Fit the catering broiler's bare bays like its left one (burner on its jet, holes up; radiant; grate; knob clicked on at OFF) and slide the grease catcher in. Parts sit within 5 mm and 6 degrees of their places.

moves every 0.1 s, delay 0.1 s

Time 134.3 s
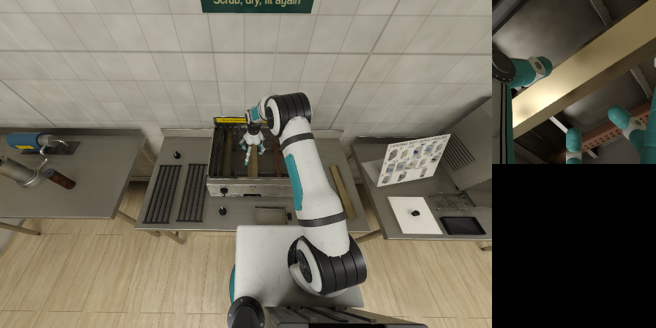C557 R510707415501600501600499499076t500454646i611465631m527537647r473537647l387464629e530577339

R501466499
R501483499
hold
hold
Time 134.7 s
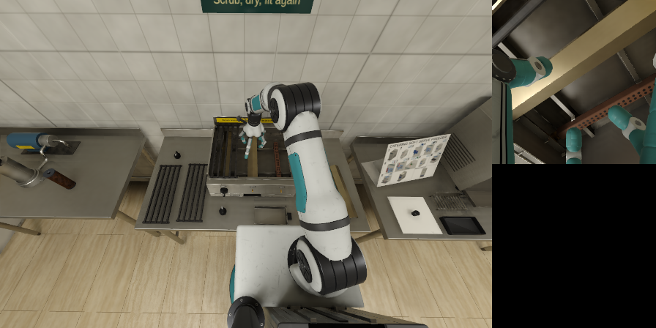C557 R510698415501600501600499499076t500454646i612463630m527537647r473537647l387464629e530572337

Ri501500499
R503498499
R514496495t500501500m500499500
R527493490
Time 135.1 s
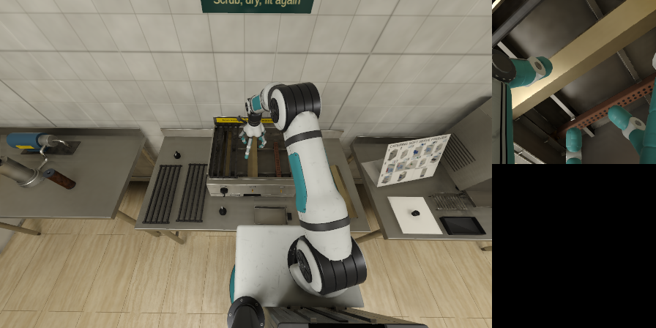C557 R513697415501600501600499499076t500454646i611464631m527537647r473537647l387464629e532571336

R542489486500499500500
R553487482
R558486481500499500500
R558487480
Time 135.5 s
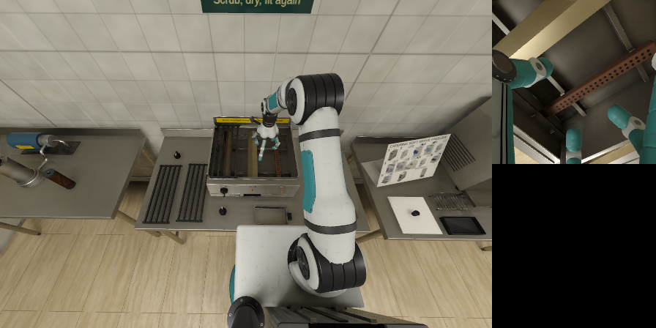C557 R534692408501600501600499501076t500455646i611464631m527537647r473537647l387464629e542561332

R558490480500499500500
R558493480
R559498480499499500500
R559502480
